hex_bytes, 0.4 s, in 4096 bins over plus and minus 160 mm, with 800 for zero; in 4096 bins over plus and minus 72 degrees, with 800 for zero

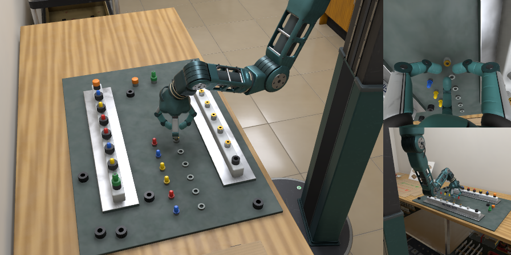R -47 891 1003, 0 100 0, 87 0 -49, 24, tips 0 -20 136, 18 10 136, -18 10 137. Base. Camera 1804, 0 66 75, 100 0 0

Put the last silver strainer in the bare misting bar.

7F97F694C800800800D5C800800800800800800800800800800800800
